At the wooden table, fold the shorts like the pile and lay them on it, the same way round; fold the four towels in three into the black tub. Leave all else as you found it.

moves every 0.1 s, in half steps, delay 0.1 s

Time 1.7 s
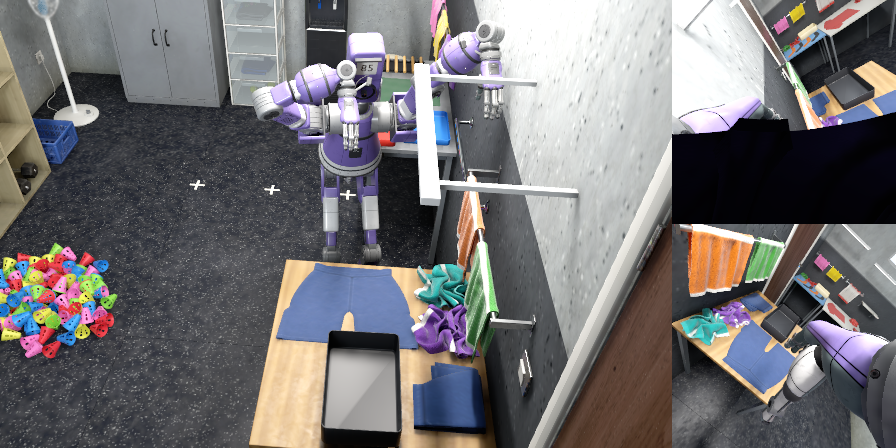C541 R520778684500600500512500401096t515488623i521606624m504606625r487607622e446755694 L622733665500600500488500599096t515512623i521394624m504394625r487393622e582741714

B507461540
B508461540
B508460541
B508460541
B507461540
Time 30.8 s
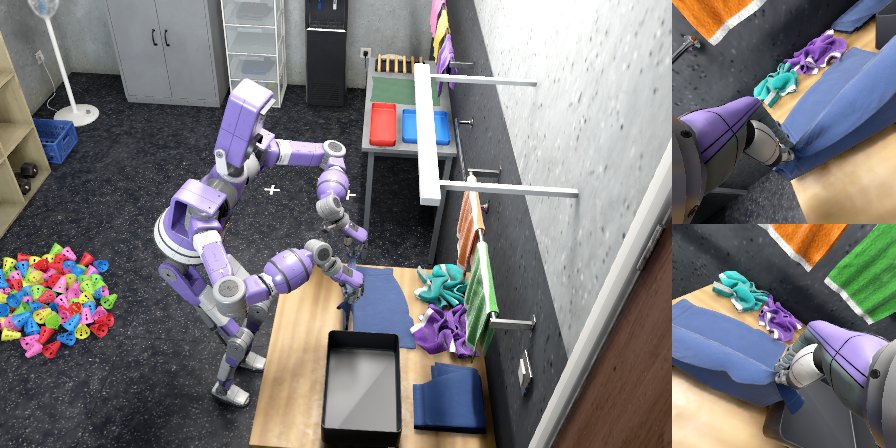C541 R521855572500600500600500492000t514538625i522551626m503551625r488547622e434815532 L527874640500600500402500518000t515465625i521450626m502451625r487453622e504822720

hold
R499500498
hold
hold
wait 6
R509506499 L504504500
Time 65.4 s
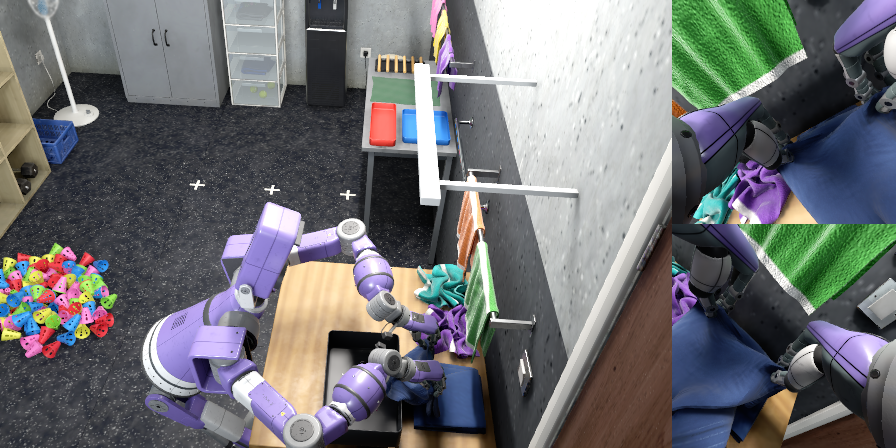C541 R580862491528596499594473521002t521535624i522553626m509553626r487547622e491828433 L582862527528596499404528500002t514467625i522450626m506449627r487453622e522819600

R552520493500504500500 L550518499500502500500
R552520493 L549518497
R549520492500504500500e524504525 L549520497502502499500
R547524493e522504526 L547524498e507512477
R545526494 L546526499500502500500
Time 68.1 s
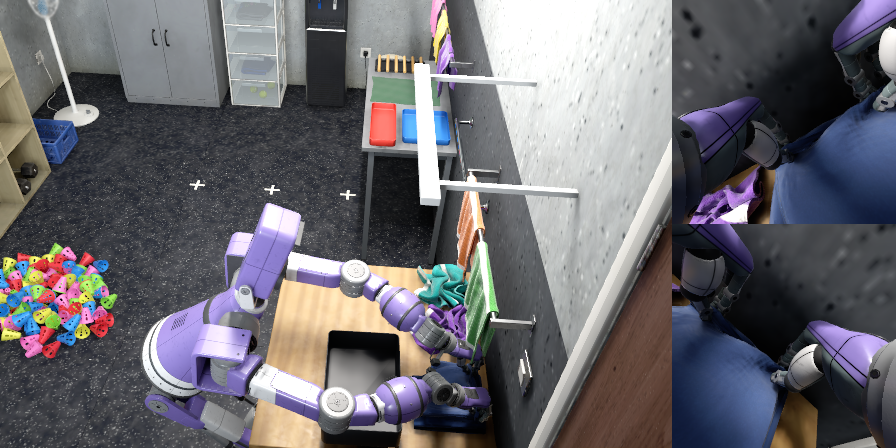C541 R615887488526597499595475516002t521535624i522553626m509553626r487547622e509842460 L617888524526597499403526502003t514467625i522450626m506449627r487453622e524839574

hold
R500508496t499532485i497479490m496489494r500502500 L500506500t505465484i497520490m499511493r500498500
R500506496t496514494i499496497m496500498r500508500 Lt503483494i499503498m498497498r500492500
R498506497t494492499i499514499m497515499r499526502 L500506500t501505499i499485501m499486499r498474502
Rt494484500i499520499m498517499r500524500 L498504501t501515500i499478500m500475501r499473501
R497504499t495480501i499519499m498515499 Lt500519500i499479498m501480498r501482499
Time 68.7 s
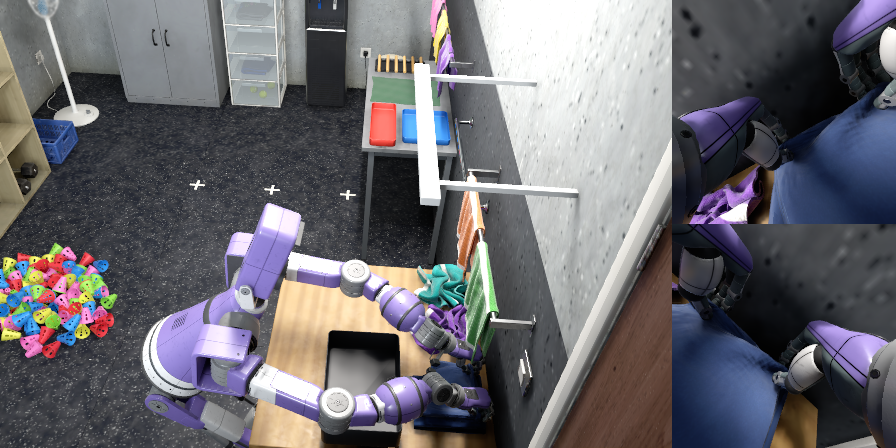C541 R615888488525597499596475516019t517531623i521565626m505565625r487568623e509842459 L617888524526597499403526502018t515469623i521436627m504435627r486431624e524839575

R497500499t497483501m499511500r501507498 L497500499t500518500i500487498m500489498
Rt498486500i500503500m500506500 Lt500514500i500496499m500499498
R497500499t498489500m500502500 L497500499t500511500i500501500m500501500e501490502
R496488500501500497500e498488489 L497488499t500509501
R495474499 L496474500499500498500t499507501
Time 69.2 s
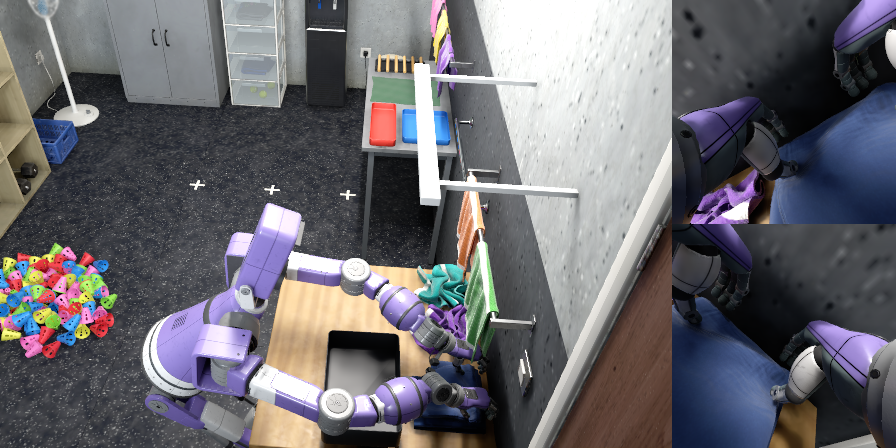C541 R614887488526597499595475516045t514514624i521575625m504575625r487575621e508840458 L616887524526597499403526502045t516485623i521425625m504425625r488425622e524837576

R491460501500500496500t500497500 L492458502500500496500
R487450501500500493500t501504501 L487448505500500493500t499498500
R475452501500502488500t502507501 L476452510500502488500t500494500
R463456503501504486500 L463456517501504486500t500493500
R448464507500504484500t501504500 L452464528500504484500
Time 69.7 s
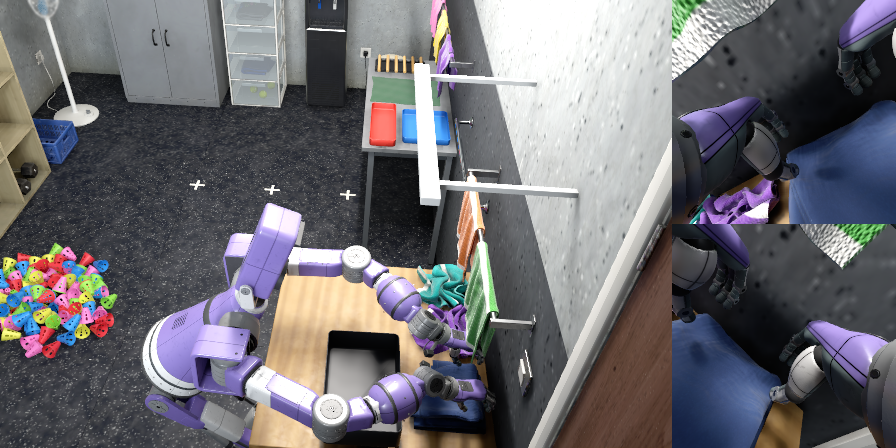C541 R609875488534594498593466514042t515517625i521575625m504574625r487575621e504836449 L611875526534594499406534503043t515484624i521426625m504425625r488425622e525830587

R440468508500504484500e462494443 L444466535499504482500
R435472508500504484500 L441472537500504484500e487480577
R433472509502504483500 L439474538500504484500
R436476510502504483500 L442476539500504484500
R439480510501506481500 L444478539499502482500
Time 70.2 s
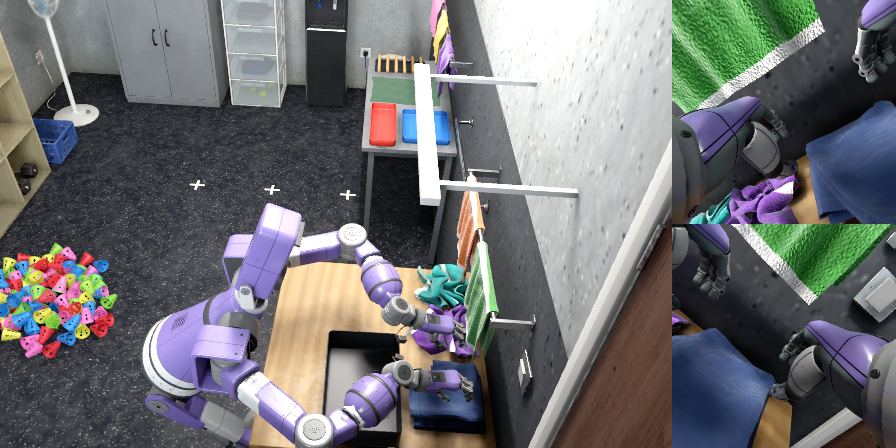C541 R593867490549587497587451510040t515519625i521575625m504574625r487575621e494837435 L596867536549587496413549506041t515481624i521426625m504425625r488425622e521827608

R443480513501506481500 L446478538499502482500e476498562
R443480513502506480500 L447480540499502482500e477500555
R445484513502506483500e481512483 L450482541499502482500e475500552
R450488513501504486500e486510487 L455488538500500484500e473504546
R461488513502504487500e489506493 L464490530499500487500e482504536
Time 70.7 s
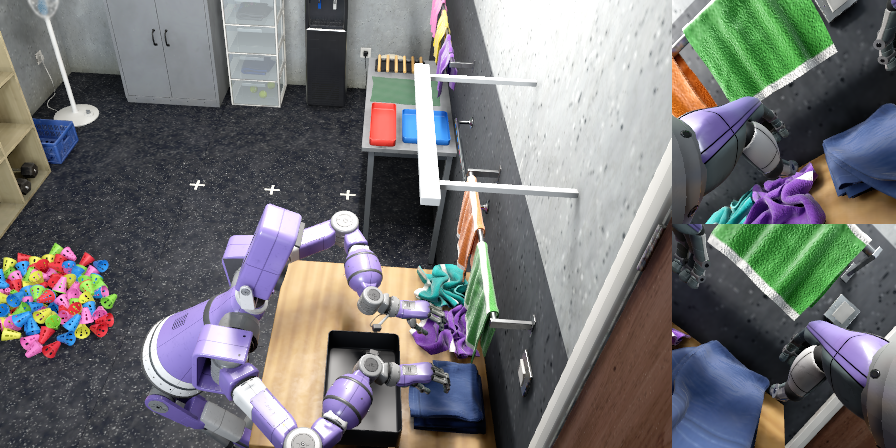C541 R578861493563577495577437505040t515519625i521575625m504574625r487575621e488841430 L583861546563577494423563507041t515481624i521426625m504425625r488425622e514827623

R471496510501504490500 L474498522499500491500
R484498505 L486498513
L496500505
R502500499
hold
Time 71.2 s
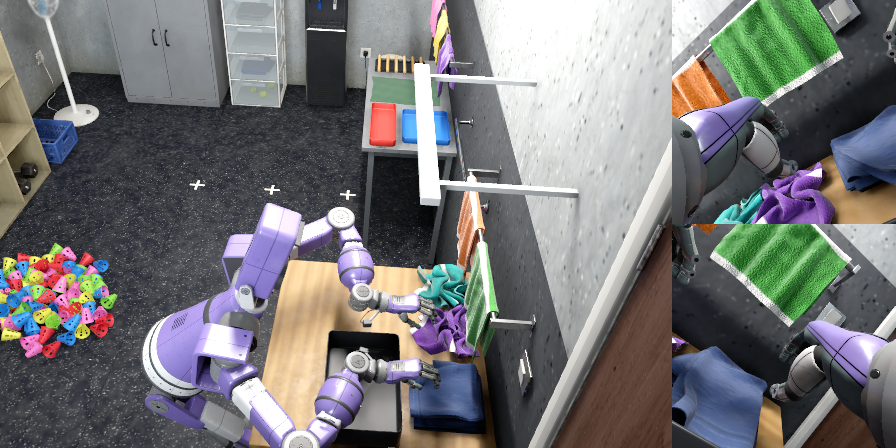C541 R574860494567574494575434504040t515519625i521575625m504574625r487575621e487842429 L579860549566575494426567506041t515481624i521426625m504425625r488425622e512828627

hold
hold
R499496498505498501500t500497500i500503500m500503500r500503500 L502498503494502501500t500502500i500497500m500497500r500497500
R501492497513496502500 L502496508487504501500
R501490495520496502500t500498500i500502500 L502496511479508503500r500498500
R503488494525494504500 L504494514474508506500
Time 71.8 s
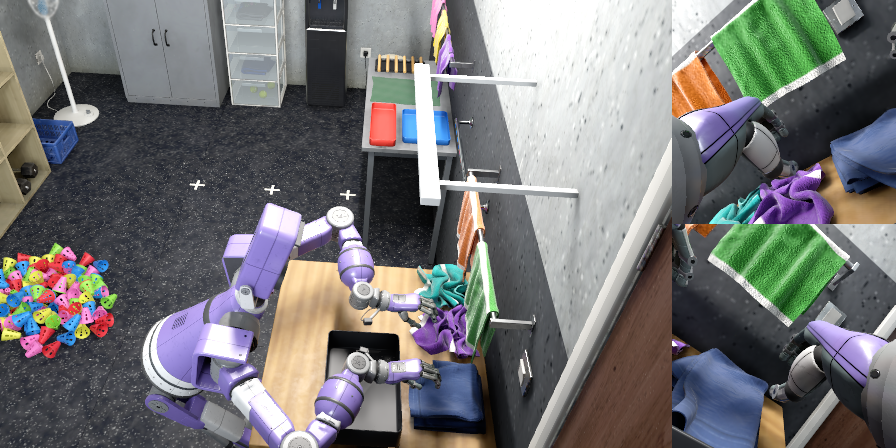C541 R575859494566575500575434501045t515517624i521577625m504577625r487578621e485842428 L580860550566575488425566504045t515483624i521423625m504423625r488422622e510829630

R505484493530494503500 L506494518469510506500
R505484493533492504500 L506492518467510508500e470508536
R505484493534492506500 L508492518466510509500e468508537
R507484492534492506500 L510492517465512507500e470514532
R509484492533492504500 L510492517465512507500e470512532
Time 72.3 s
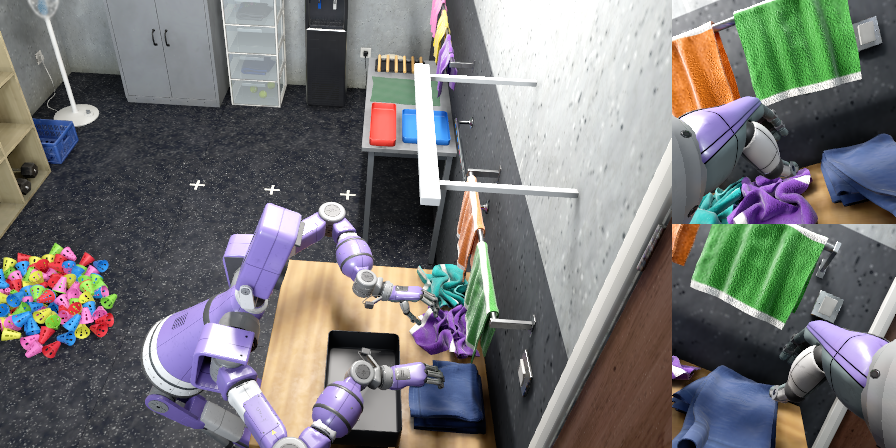C541 R576855493562575525578439488045t515517624i521577625m504577625r487578621e480842424 L581858553558571461421560492046t515483624i521423625m504422625r488422622e502832640

R512486493533492504500 L510492517465510507500
R512488493533494504500 L512492516466510509500
R512488493533494504500e489498493 L514494515466510509500
R513488495534492506500 L514494515465510507500
R515486494534492506500 L515492514465510507500
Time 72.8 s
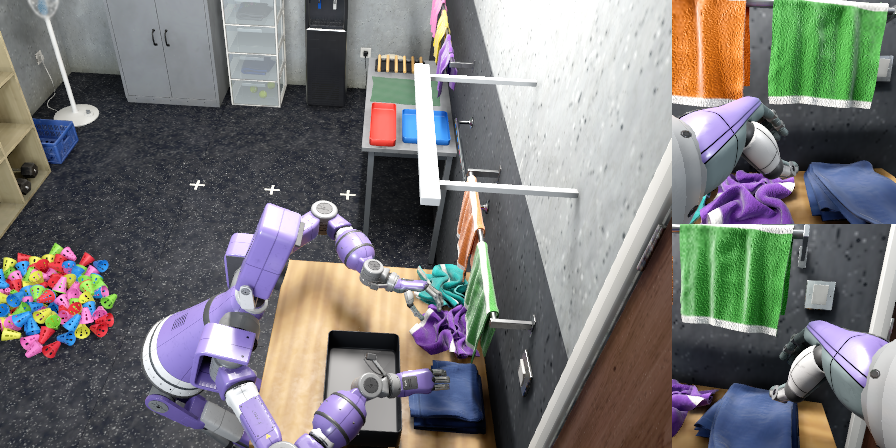C541 R578851492556566550582448476045t515517624i521577625m504577625r487578621e477842422 L584855556548558434415550482046t515483624i521423625m504422625r488422622e496837645

R517490493533492504500 L516494516465512507500
R517490493533494504500 L515494514465512507500
R516490495533494504500 L515494514466510509500
R516490495534492506500 L517492513466510509500
R516490495533492504500 L519494512465510507500
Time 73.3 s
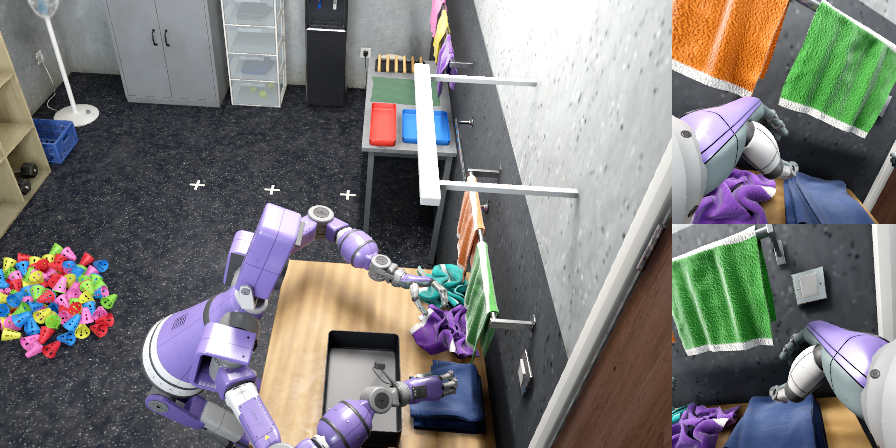C541 R582848492549549572586461468045t515517624i521577625m504577625r487578621e477844422 L587852559537537415410537477046t515483624i521423625m504422625r488422622e494845646

R519490496533492504500 L519496512465510507500
R520494498534492506500 L519496512466510509500
R521492497531492505500 L521492513466510509500
R523492496533494504500 L527492510465510507500
R525492499533494504500 L528494509465510507500
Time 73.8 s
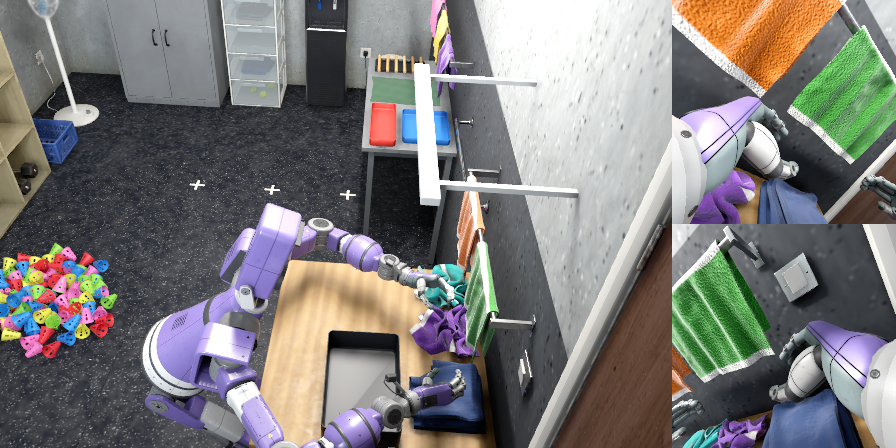C541 R587845491541527587590475465045t515517624i521577625m504577625r487578621e480843424 L592850562526510404405523476046t515483624i521423625m504422625r488422622e495857641

R531494501534492506500 L533494509465510507500
R532492500531492505500 L536492509465510507500
R535494500531494505500 L539492507466510509500e529516462
R535496500531494505500 L540492505466510509500e531508461
R536494502531494505500 L540492505467508508500
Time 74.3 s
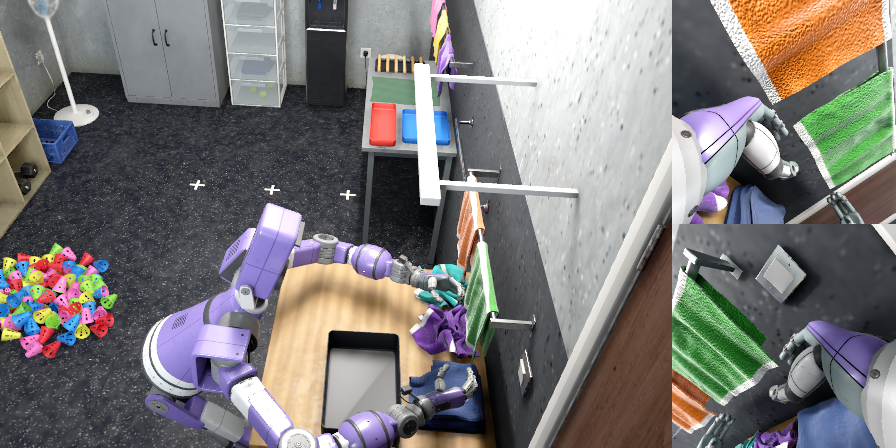C541 R595842492535502594593490466045t515517624i521577625m504577625r487578621e488837430 L601847564517480404402509481046t515483624i521423625m504422625r488422622e501864631

R532494502528494504500 L535494505471508505500
R525498504524496505500 L530494503475506505500
R520498502515498503500 L522498501484504505500
R510498501510498501500 L512498500490502503500
hold
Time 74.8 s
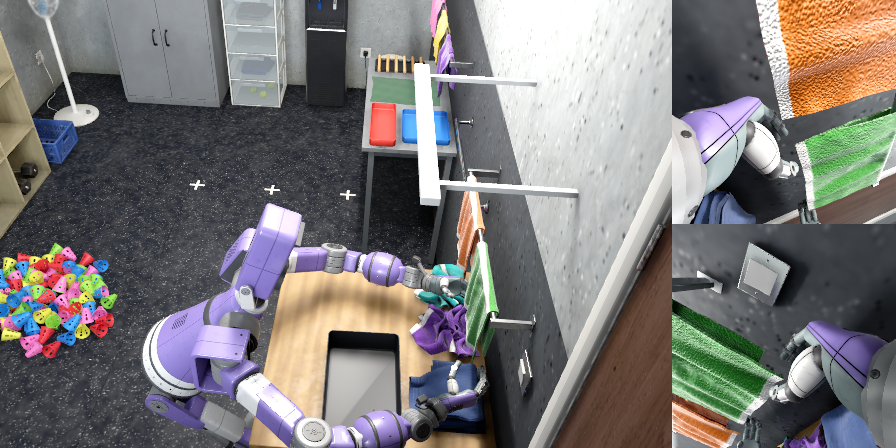C541 R602840493531483594595500469045t515517624i521577625m504577625r487578621e495837436 L609844565513460409401501486046t515483624i521423625m504422625r488422622e507865623

R500500500 L500500500500500500500
hold
hold
R503500510 L501490490
R506498522 L502480480
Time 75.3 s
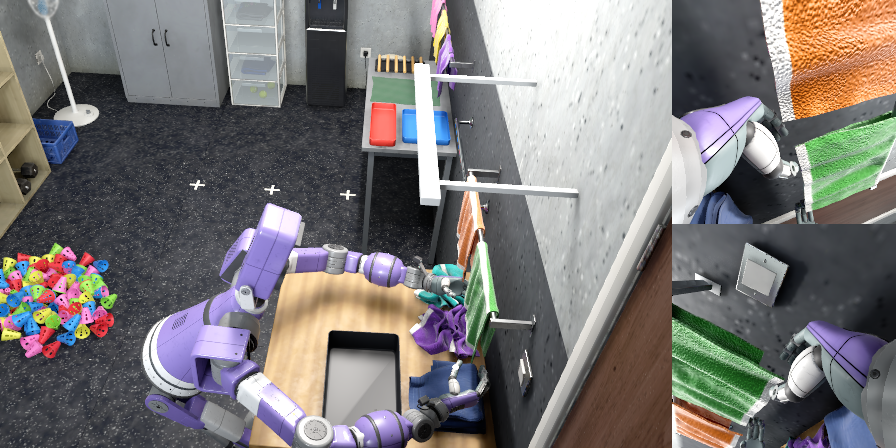C541 R602840493530482594595500469045t515517624i521577625m504577625r487578621e495838436 L609844565513460409401500486046t515483624i521423625m504422625r488422622e507865623

R507496528 L504476475
R506496526 L504476475
R506496526 L504476475
R505498525 L503478477
R504500519 L503486485
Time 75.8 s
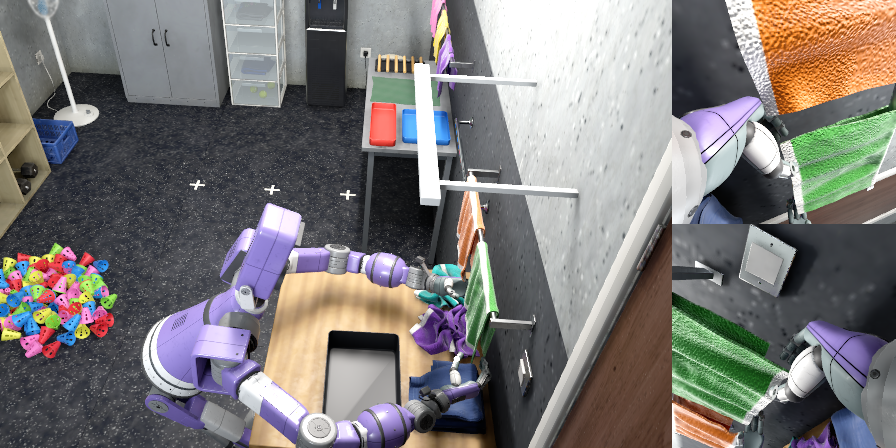C541 R604839500530482594595500469045t515517624i521577625m504577625r487578621e497839439 L610838558513460409401500486046t515483624i521423625m504422625r488422622e510863621

hold
hold
hold
hold
Rt500505500i500496500m500497500r500497500 Lt500496500i500503500m500503500r500504500
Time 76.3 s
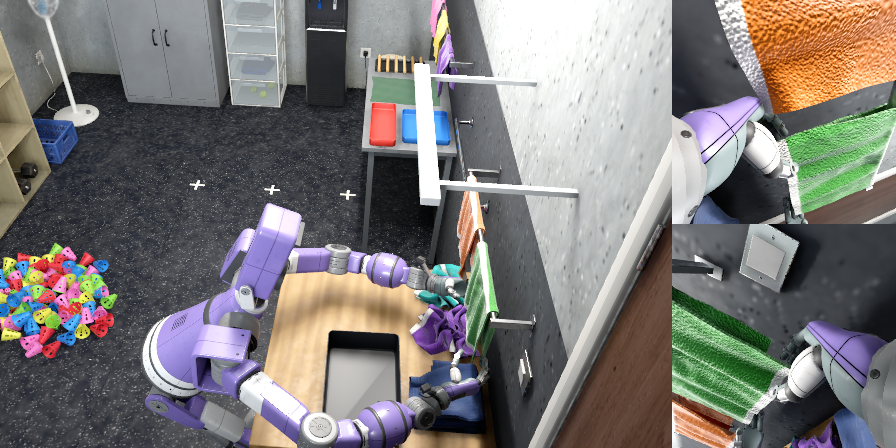C541 R604839501530482594595500469045t515517624i521577625m504577625r487578621e498840440 L610837557513460409401500486046t515483624i521423625m504422625r488422622e510862620

Rt500506500i500495500m500495500r500495500 Lt500495500i500504500m500504500r500505500
Ri500495500 Li500504500m500504500r500505500
Rt500505500i500495500m500495500r500496500 Lt500496500i500504500m500504500r500505500
Rt500504500i500495500m500496500r500496500 Lt500497500i500504500m500504500r500505500
Rt500504500i500495500m500495500r500496500 Lt500497500i500504500m500504500r500505500
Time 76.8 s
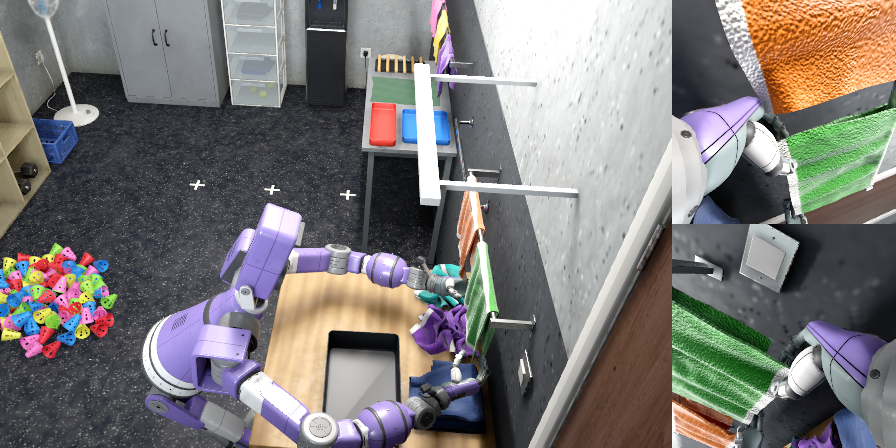C541 R604839501530482594595500469031t515524625i521570625m504570625r488572621e498840440 L610837557513460409401500486034t515477624i521429625m504428625r488430622e510862620

Rt500505500i500495500m500496500r500496500 Lt500497500i500504500m500504500r500505500
Rt500505500i500495500m500496500r500496500 Lt500497500i500504500m500504500r500505500
Rt500505500i500495500m500496500r500496500 Lt500497500i500504500m500504500r500505500
Rt500505500i500495500m500495500r500496500 Lt500496500i500504500m500504500r500505500
Rt500504500i500495500m500495500r500496500 Lt500496500i500504500m500504500r500505500
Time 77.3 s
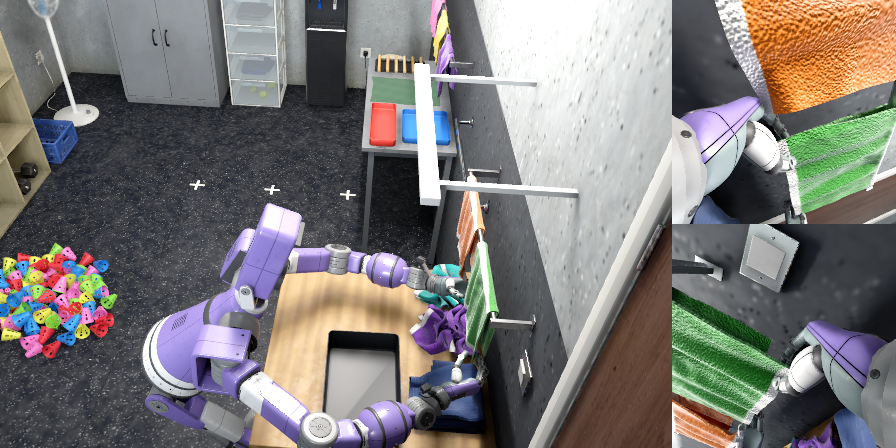C541 R604839501530482594595500469016t515531625i521562626m504564625r488565621e498840440 L610837558513460409401500486023t515473624i521435625m504435625r488438622e510862620

Rt500505500i500495500m500495500r500496500 Lt500496500i500504500m500504500r500505500
Rt500505500i500494500m500495500r500496500 Lt500496500i500504500m500504500r500505500
Rt500505500i500494500m500495500r500496500 Lt500496500i500504500m500504500r500505500
Rt500505500i500494500m500495500r500496500 Lt500496500i500504500m500504500r500505500
Rt500505499i500494499m500495500r500496500 Lt500496500i500504500m500504500r500505500
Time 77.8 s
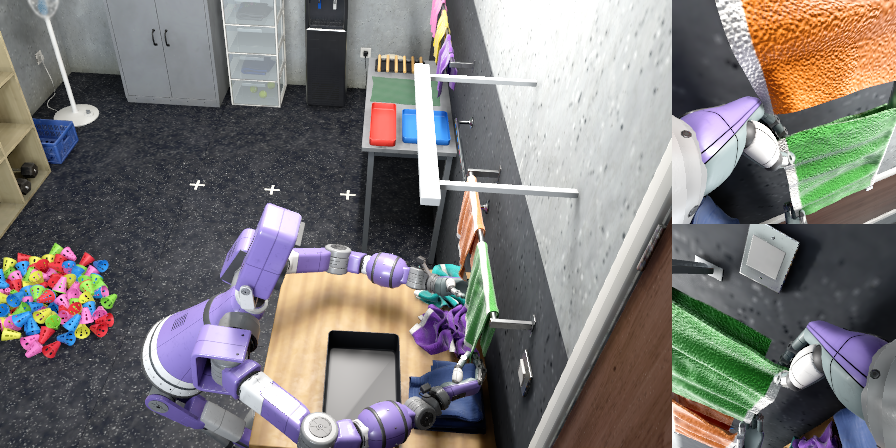C541 R604839501530482594595500469002t515538625i521554626m504556625r488559621e498840440 L610837558513460409401500486011t515467624i521441625m504441625r488445622e510862620

Rt500506500i500493499m500495500r500496500 Lt500496500i500504500m500505500
Rt499507499i500493498m500495500r500496500 Lt500496500i500504500m500505500
Rt499503499i500495499m500495500r500496500 Lt500496500i500504500m500505500r500505500
Rt500505498r500495500 Lt500496500i500505500m500505500
Rt501520492i498488495m501495497r500493500 Lt500495500i500505500m500505500
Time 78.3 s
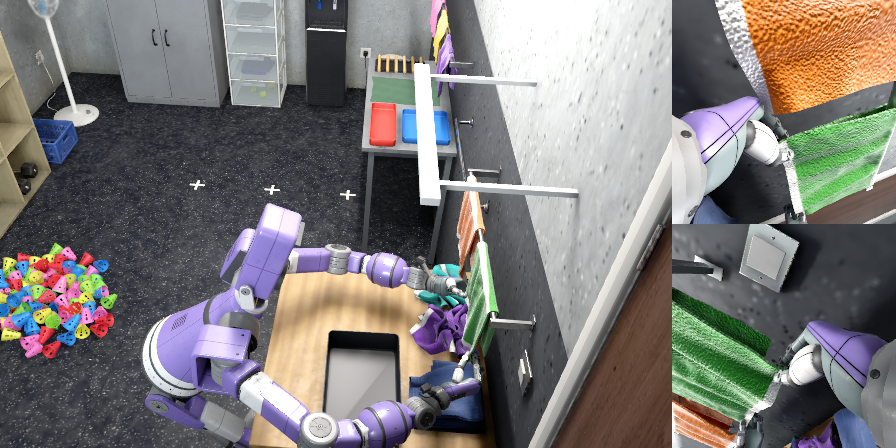C541 R604839501530482594595500469000t515537626i522552626m504550626r487553621e498840440 L610837558513460409401500486001t515463625i521446626m504448626r487452622e510862620

Rt503534485i497481492m501493495 Lt500494500i500506499m500505500
Rt505541479i497477489m501491494 Lt500492499i500507498m500505499
Ri497476488 Lt501486496i500509497m500504498
Lt502472488i498517493m501509495
Lt504460479i497524488m501512493
Lt504460478i496525488m501512493
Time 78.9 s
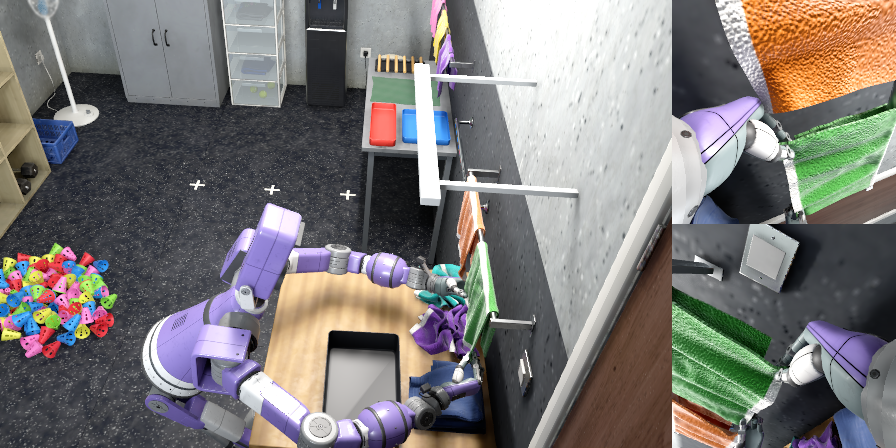C541 R604839501530482594595500469000t515541625i521552626m503549625r487547621e498840440 L610837558513460409401500486000t516461626i522448626m504451626r488453622e510862620

hold
hold
hold
R486498499500502504500 L485498502502496503500
R470496501501502509500 L470498504504492507500
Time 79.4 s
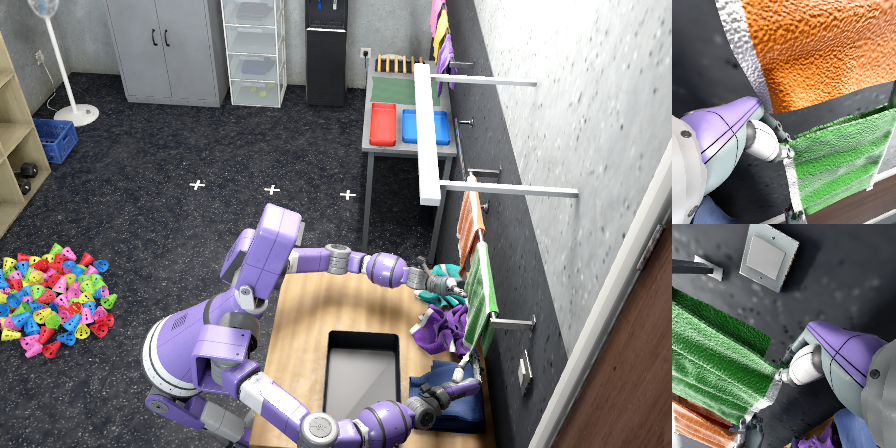C541 R604839501531482594595500469000t515541625i521552626m503549625r487547621e497840439 L610837557513460409401500486000t516461625i522449626m506451626r488453622e509863622

R460496503501502509500 L459496505507488508500
R456496505502502511500 L456496505507488508500
R455496506500502512500 L455496503507488508500
R450492506501502513500e460594495 L451494503508486509500
R445488502502504515500e462580499 L445492504510482513500e460524526
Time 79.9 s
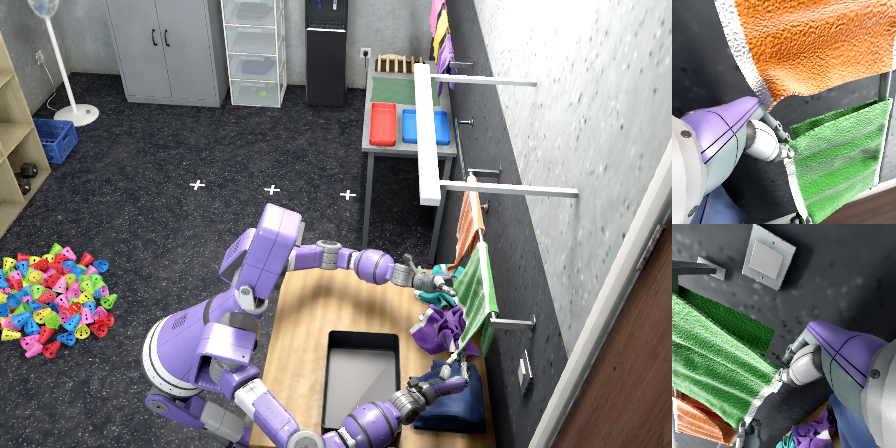C541 R593838502534486593594510467000t515541625i521552626m503549625r487547621e487856433 L599836559526467409403494475000t516461625i522449626m506451626r488453622e499867632

R444480500501504518500e467550496 L443488506512484516500e463514528
R452482500502502520500e477518488 L449488504511490519500e474488534
R460478503501500522500 L458482504509498523500e485454541
R463480503501498525500 L463480503506506526500e489430548
R463474503502496527500 L464478505504510530500
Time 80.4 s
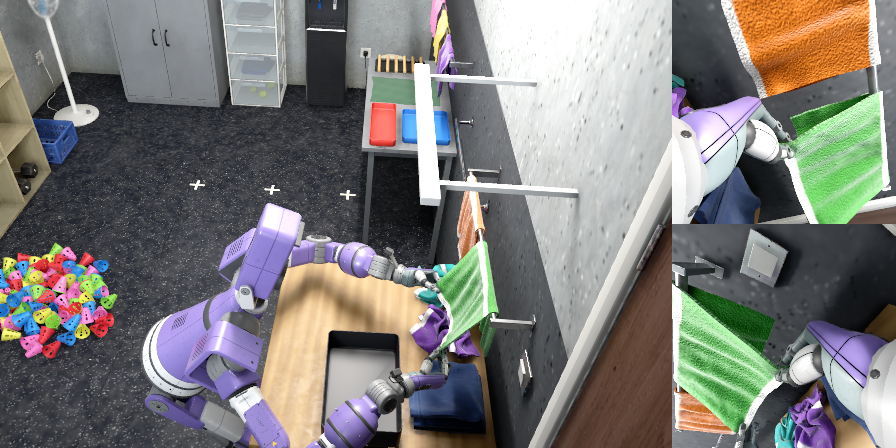C541 R580834502539491592589528465000t515541625i521552626m503549625r487547621e481860430 L586833560539481410409480465000t516461625i522449626m506451626r488453622e492861642

R465474504502496527500 L467478508504510530500
R468470505501496525500 L469474506505510529500t504461479
R469466502501496525500 L469468506505512529500
R469464502502496527500 L471466505504512530500
R471464503502498527500 L473464504504512530500
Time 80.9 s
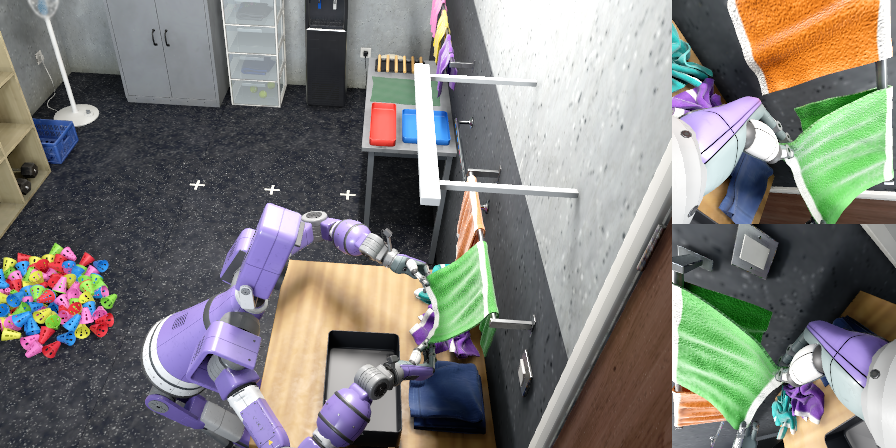C541 R571826503537499593581549468000t515541625i521552626m503549624r487547621e481851427 L578827562534494406414457472000t516461625i522449626m506451626r488453622e490845649

R476460502501498525500 L475460505505510529500
R477458504501496525500 L477456504505510529500
R480454502502496527500 L480454502504512530500
R482452501502496527500 L483452503504512530500
R485450502502496527500 L485448502504510530500
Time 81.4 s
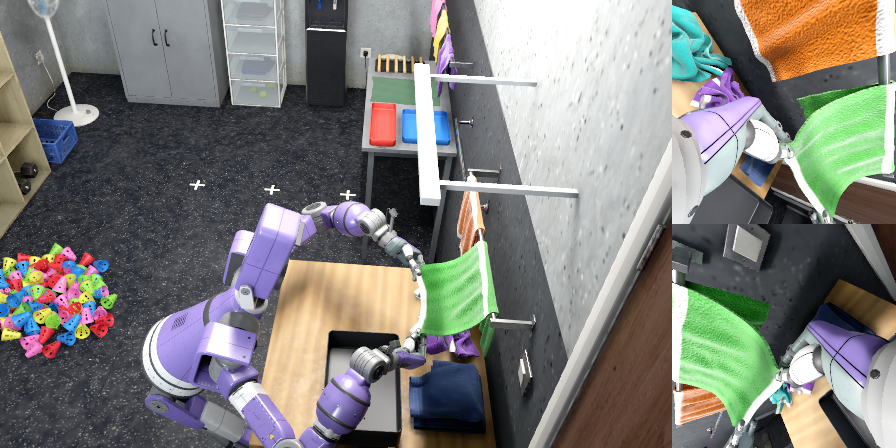C541 R565815504534506594568568471000t515542625i521552626m503549624r487547621e486841429 L571816563524506403427435478000t516461625i522449626m506451626r488453622e495836646

R487448501501496525500 L488446503505510529500
R489448502501498525500 L490446503504510527500e533452469
R494448501502498524500 L495448503504510527500
R497456502500498521500 L498454504504508523500
R498466501499498514500 L501464502503506517500
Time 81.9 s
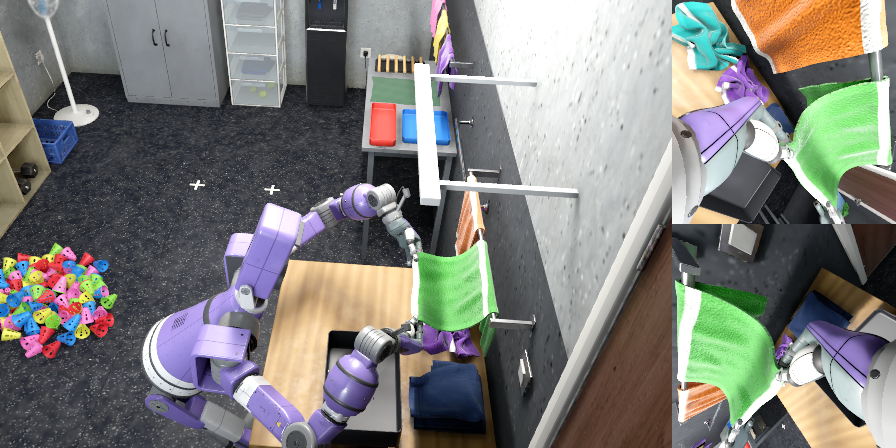C541 R562802504530512595551582474000t515542625i521552626m503549624r488547621e493828435 L568802563512515402444420481000t516461625i522449626m506451626r488453622e503825638

R500476500501498509500 L500476500502504511500
hold
L500498500
hold
hold
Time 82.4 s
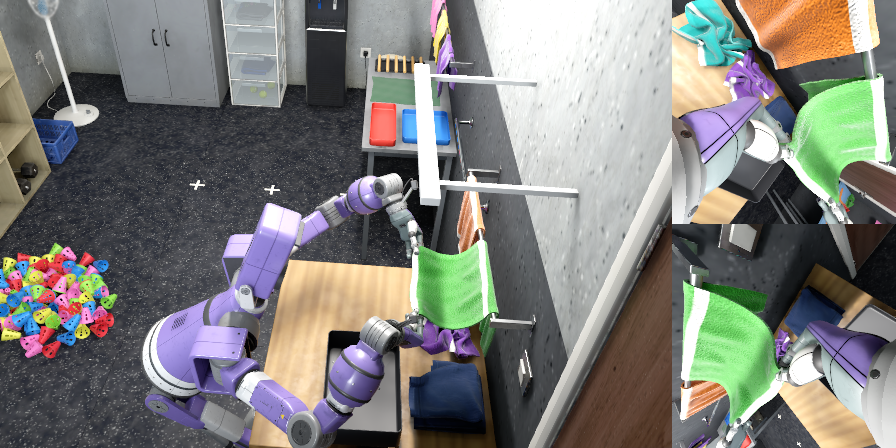C541 R562798504528513595547585474000t515542625i521552626m503549624r488547621e495826436 L568798564509517402449416481000t516461625i522449626m506451626r488453622e505822635

hold
R498494501 L500494500
R497482499e504490507 L498482501e508494490
R497466499e506478515 L497466499e512486484
R498454501e507468517 L499454498e510474482
R498446501e509462520 L500448500e511464480
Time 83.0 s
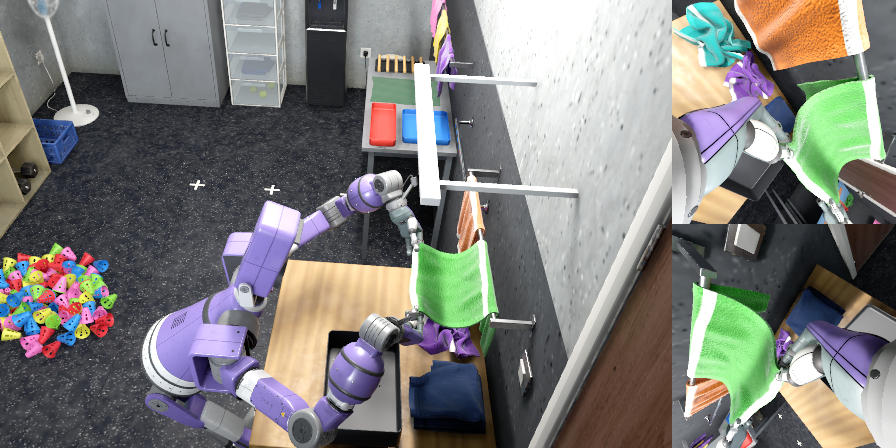C541 R561793504528513595547584474000t515542625i521552626m503549624r488547621e496821439 L567793563509517402448416481000t516461625i522449626m506451626r488453622e507819632

R500446500e507458519 L500448500e509462481
R500452500e504460514 L500450500e505462485
R500454500e503460512 L500454500e503462489
R500458500e499464510 L500458500e502464492
R500456500e500460512 L500456500e505462488
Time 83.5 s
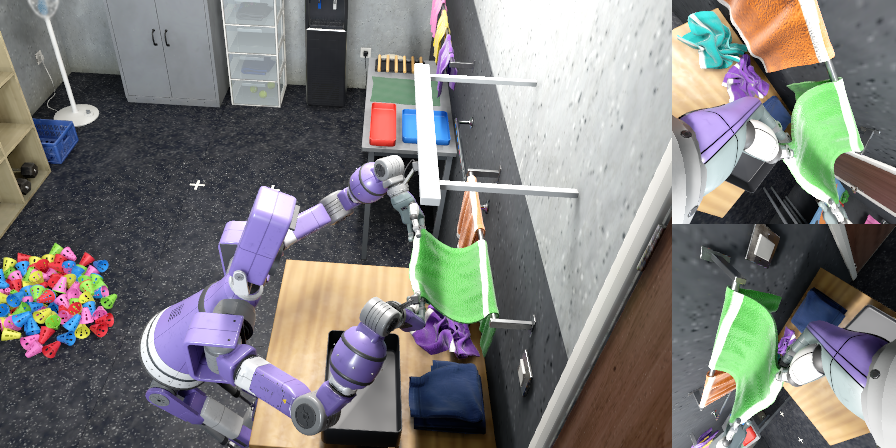C541 R561779504528513595547585474000t515542625i521552626m503549624r487547621e497811442 L567779564509517402448416481000t516461625i522449626m506451626r488453622e508808628

R501454502e500460512 L500454500e503460489
R500460500e501464509 L500460500e498464489
R500464500e501468509 L500464500e500468488
R502466499e500468512 L502466499e502470487
R503470501e499472510 L502470499e500472488
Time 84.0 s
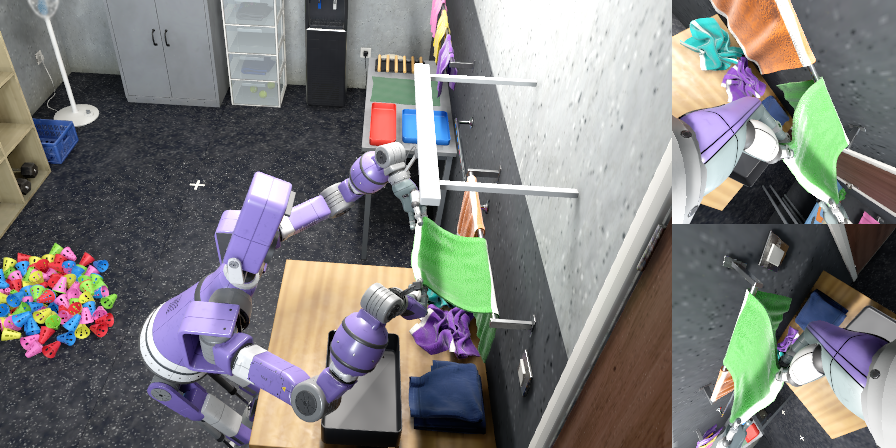C541 R561768504528513595547585474000t515542625i521552626m503549624r487547621e497801445 L567768564509517402448416481000t516461625i522449626m506451626r488453622e509798625

R504486500e501486509 L504486500e501486490
R503500501e502502508 L504500500e503498494
R502504499 Le505504493
hold
hold
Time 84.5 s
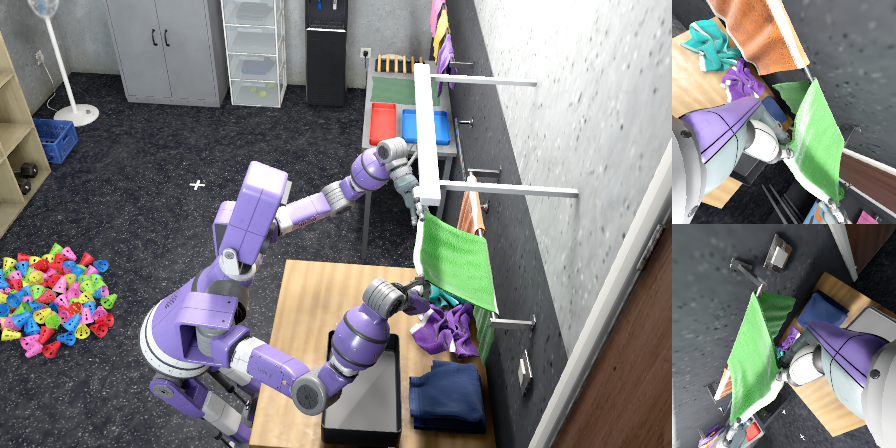C541 R562766504528513595547585474000t515542625i521552626m503549624r488547621e497800447 L568766564509517402449416481000t516461625i522449626m506451626r488453622e509797623

hold
L498498501
R498498501 L497498502
R489496502 L488498503499500503500
R476494502499498503500 L476496502499502503500
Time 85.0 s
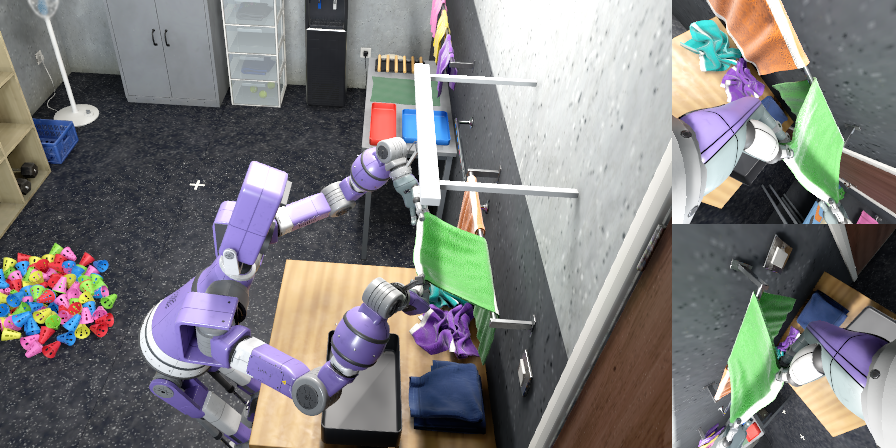C541 R561766504528513595547585474000t515542625i521552626m503549624r488547621e497799447 L567766564509517402449416481000t516461625i522449626m506451626r488453622e509798624

R460492503 L464492505501504502500
R451490503498496504500 L453488507501504502500e485494525
R445490504e487492482 L444488507500504504500e477488536
R440488505498496504500e479484473 L440488508500506504500e476490535
R439488506498494504500e476480470 L438488509502506503500e475488533
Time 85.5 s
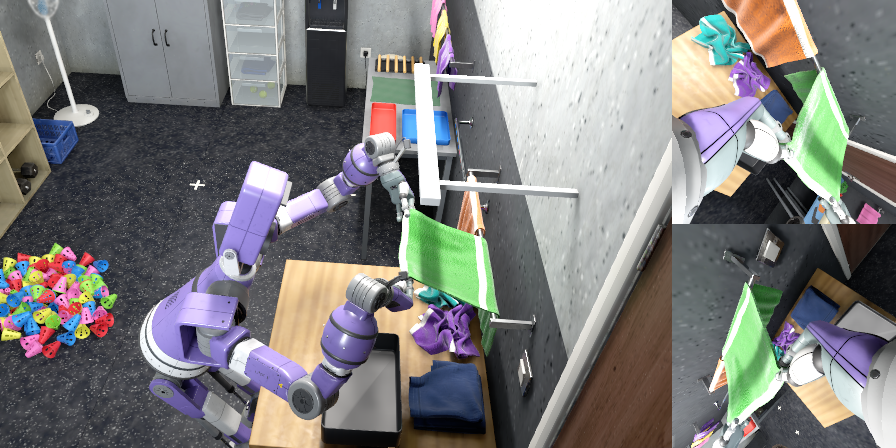C541 R548764506525516595545586474000t515542625i521552626m503549624r488547621e494798442 L554763565505517402451415482000t516461625i522449626m506451626r488453622e505796630

R440486505498494504500e472476468 L440488508502506503500e474488531
R442490504498496504500e476480475 L442488508500506504500e478492527
R446490503498496504500e483488482 L448490507499506503500
R460492503e489490490 L459492505501506502500
R471494503499496503500e489488490 L470496504e488494512
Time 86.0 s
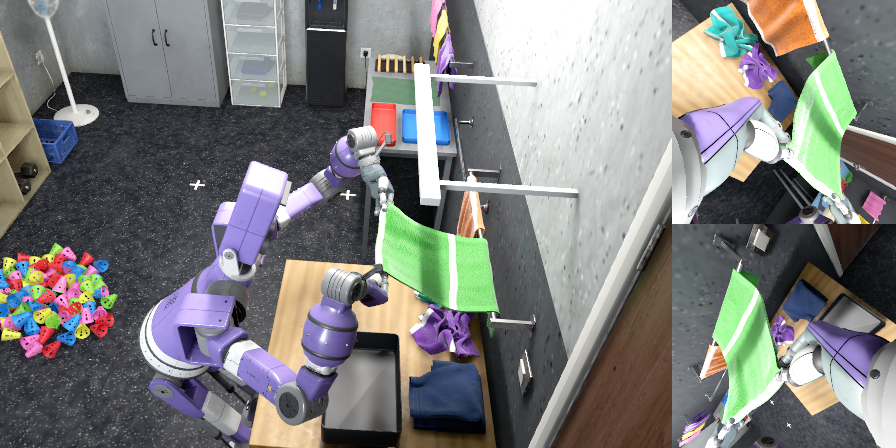C541 R534761507522518596543586474000t515542625i521552626m503549624r488547621e488794436 L540761567500518402452414484000t516461625i522449626m506451626r488453622e500794637

R484496500 Le490496511
L494496501
R500500500
hold
hold
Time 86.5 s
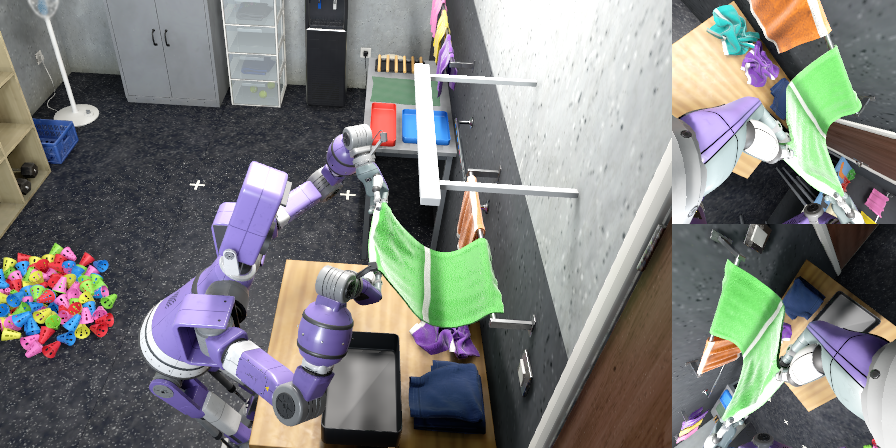C541 R532760507520518596543587474000t515542625i521552626m503549624r488547621e488793435 L538760567500518402452414484000t516461625i522449626m506451626r488453622e498794638

B497500500
B487500500
B472501500
B457501500
B448501500
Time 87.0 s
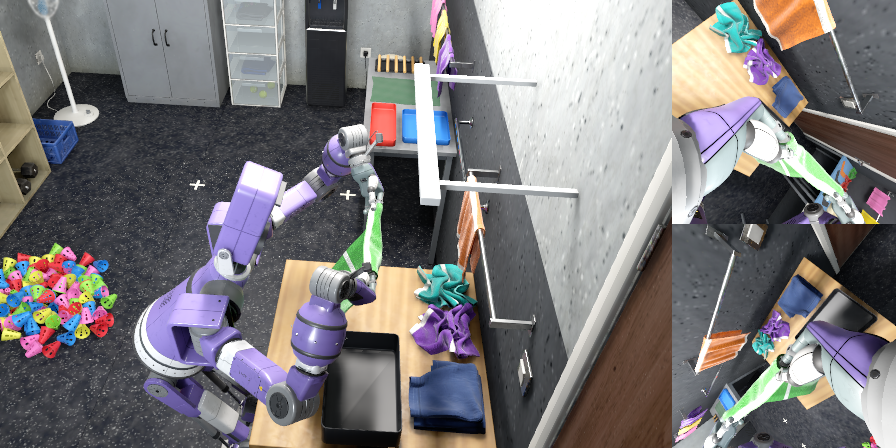C541 R522761508520518596543587475000t515542625i522553626m503549624r488547621e477793437 L528761569499518402453413484000t516461625i522449626m506451626r488453622e488794639

B445500500
B447500500
B457500500
B470501500
B487501500
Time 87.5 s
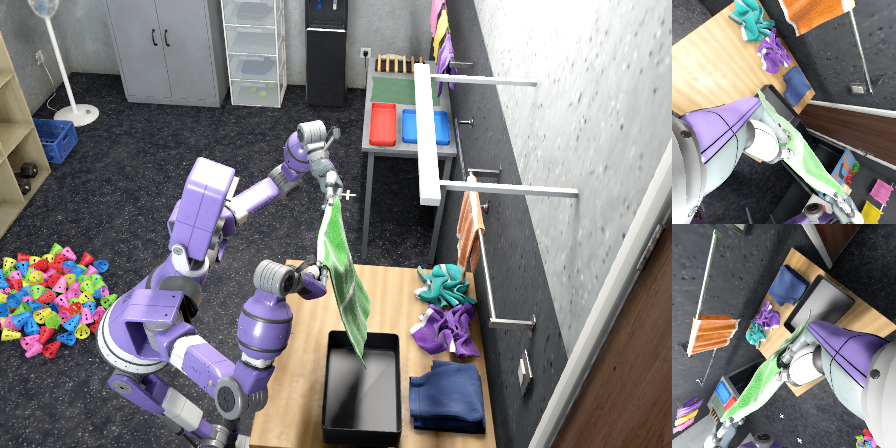C541 R495760511521518596543586474000t515542625i522553626m503549624r488547621e452793439 L501760571500518402452414484000t516461625i522449626m506451626r488453622e463794642

hold
hold
hold
hold
hold
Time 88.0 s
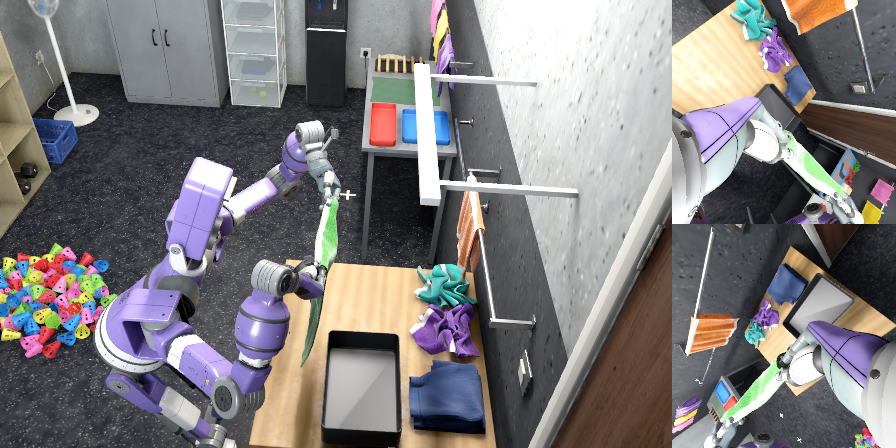C541 R496760511520518596543587474000t515542625i521553626m503549624r488547621e452793439 L502760571500518402452414484000t516461625i522449626m506451626r488453622e463794642

hold
hold
hold
hold
hold
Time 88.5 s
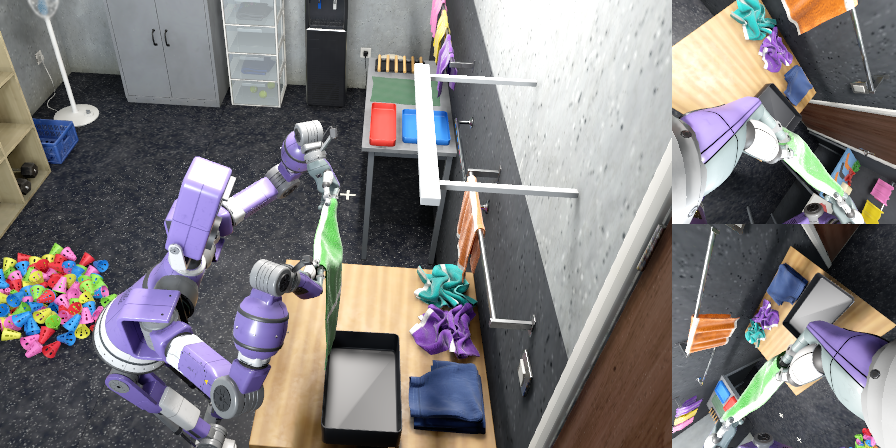C541 R496760511520518596543587474000t515542625i522553626m503549624r488547621e452793440 L502760572500518402452414484000t516461625i522449626m506451626r488453622e463794642

hold
hold
hold
hold
hold
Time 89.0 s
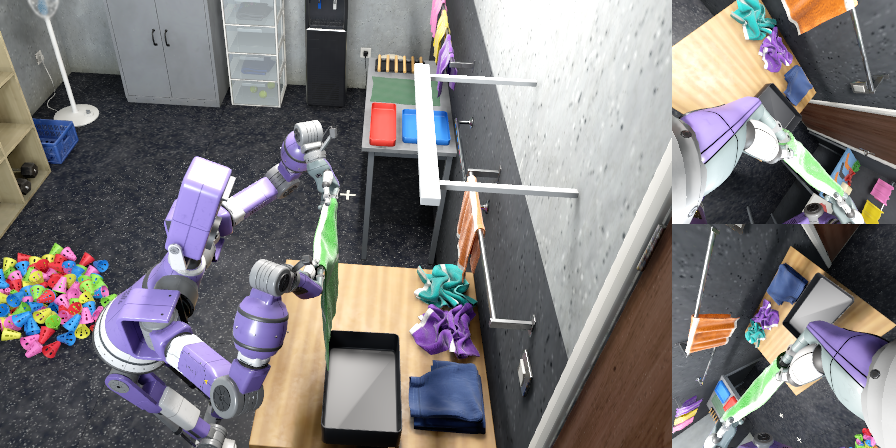C541 R496760511520518596543587474000t515542625i522553626m503549624r488547621e452793440 L502760572500518402452414484000t516461625i522449626m506451626r488453622e463794642

hold
hold
hold
hold
hold
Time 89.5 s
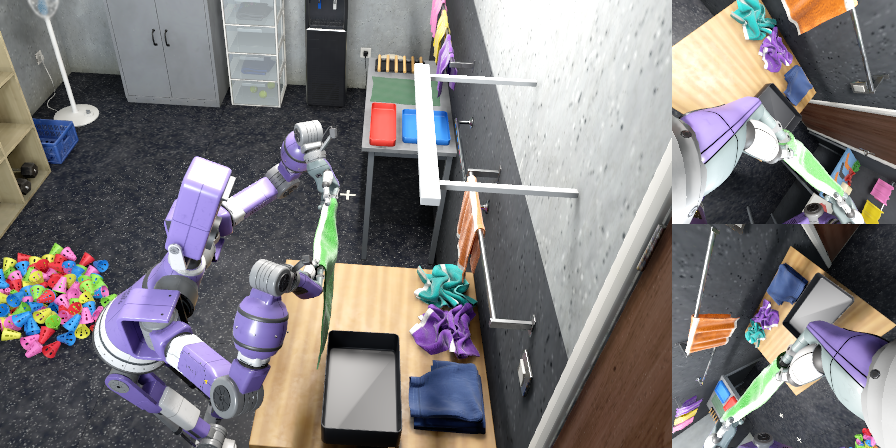C541 R496760511520518596543587474000t515542625i522553626m503549624r488547621e452793440 L502760572500518402452414484000t516461625i522449626m506451626r488453622e463794642

hold
hold
hold
hold
hold
